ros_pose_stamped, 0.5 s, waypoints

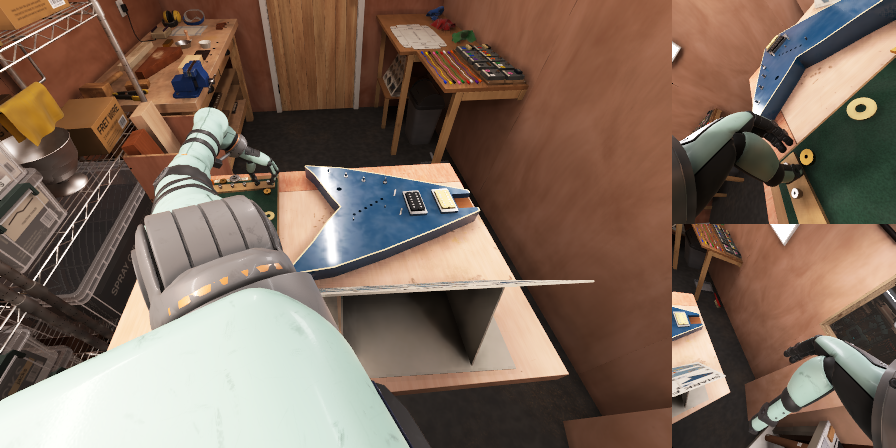R 340 38 574, 0 0 -100, 100 0 0, 81, tips 13 -10 103, 18 89 104, 3 90 105. L 170 741 51, 0 0 -100, -94 33 0, 27, tips 12 -20 104, 20 -59 105, 5 -59 105. Base. Head 60 49. Camera 31 71 604, 33 57 -75, 87 -50 0
right_pose: {position: {x: 0.3402, y: 0.0376, z: 0.5736}, orientation: {x: 0.706, y: 0.708, z: 0.000, w: 0.000}}
right_gripper: {position: 0.0806}
right_thumb: {thumb_x: 0.0126, thumb_y: -0.0103, thumb_z: 0.1033}
right_index: {index_x: 0.0178, index_y: 0.0890, index_z: 0.1043}
right_middle: {middle_x: 0.0034, middle_y: 0.0896, middle_z: 0.1053}
left_pose: {position: {x: 0.1695, y: 0.7414, z: 0.0512}, orientation: {x: 0.579, y: -0.816, z: -0.001, w: 0.001}}
left_gripper: {position: 0.0267}
left_thumb: {thumb_x: 0.0121, thumb_y: -0.0198, thumb_z: 0.1044}
left_index: {index_x: 0.0201, index_y: -0.0591, index_z: 0.1054}
left_middle: {middle_x: 0.0054, middle_y: -0.0590, middle_z: 0.1054}
base: {forward: 0.0000, left: 0.0000, turn_left: 0.000}
head: {pan: 1.052, tilt: 0.850}

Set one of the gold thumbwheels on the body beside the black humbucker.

right_pose: {position: {x: 0.3405, y: 0.0378, z: 0.5735}, orientation: {x: 0.706, y: 0.708, z: -0.001, w: 0.000}}
left_pose: {position: {x: 0.1680, y: 0.7340, z: 0.0221}, orientation: {x: 0.564, y: -0.826, z: 0.000, w: 0.006}}
left_gripper: {position: 0.0268}
left_thumb: {thumb_x: 0.0122, thumb_y: -0.0196, thumb_z: 0.1044}
left_index: {index_x: 0.0197, index_y: -0.0590, index_z: 0.1057}
left_middle: {middle_x: 0.0054, middle_y: -0.0591, middle_z: 0.1054}
head: {pan: 1.049, tilt: 0.849}
